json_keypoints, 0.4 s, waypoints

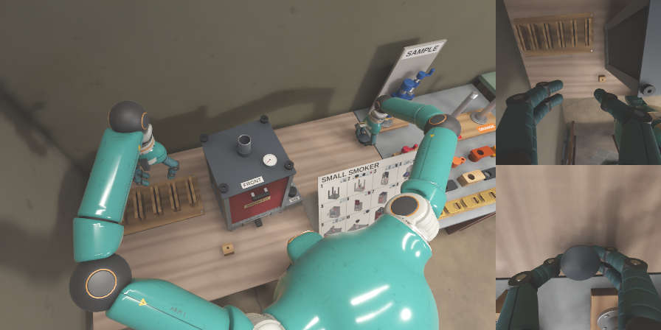R 406 -643 21, 0 0 -100, 95 -32 0, 33, tips 0 -25 144, 12 25 146, -12 26 146. L 518 225 421, -1 2 -100, -44 -90 -1, 46, tips 0 32 146, 12 -31 147, -12 -31 147. Base. Camera 82 246 1109, 41 -30 -86, -58 -82 1
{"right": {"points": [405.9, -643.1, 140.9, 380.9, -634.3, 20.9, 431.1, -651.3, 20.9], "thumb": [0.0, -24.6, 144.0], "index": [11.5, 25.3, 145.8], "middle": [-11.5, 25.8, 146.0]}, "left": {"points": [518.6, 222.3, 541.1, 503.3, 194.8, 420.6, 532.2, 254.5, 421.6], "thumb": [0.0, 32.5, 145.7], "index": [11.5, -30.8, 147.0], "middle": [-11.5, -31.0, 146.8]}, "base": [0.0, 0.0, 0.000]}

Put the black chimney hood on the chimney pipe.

{"right": {"points": [407.4, -636.5, 182.5, 389.4, -629.8, 62.5, 425.5, -642.7, 62.5], "thumb": [0.0, -1.6, 136.0], "index": [11.5, 5.3, 139.8], "middle": [-11.5, 4.8, 139.0]}, "left": {"points": [518.7, 222.3, 541.0, 503.4, 194.9, 420.6, 532.2, 254.4, 421.5], "thumb": [0.0, 32.7, 145.6], "index": [11.5, -30.1, 147.0], "middle": [-11.5, -30.3, 146.7]}, "base": [0.1, 0.0, 0.000]}
